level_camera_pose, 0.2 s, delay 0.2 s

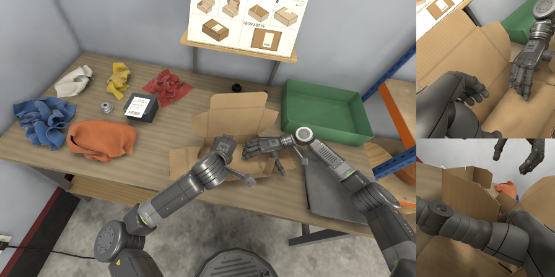R 248 739 398, -43 90 -3, -89 -43 -14, 83, tips 122 1 31, 21 104 125, 7 94 123, -13 87 121, -29 104 102. L 110 596 329, 15 96 24, -35 27 -90, 57, tips 15 -11 124, 21 -83 125, 4 -82 125, -13 -84 122, -27 -85 109. Base. Camera 734, 5 83 55, 100 -6 0
R562685350457590497411457486083t500500500i500500500m500500500r500500500l500500500 L528649332515596524465527410057t500500500i500500500m500500500r500500500l500500500 B500500500

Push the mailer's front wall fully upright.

R562688349457590494411457487080t500500498i501504498m495494503l501500501 L538652323510596528476529408036t500492500i500508500m500508500r500511500l500511500
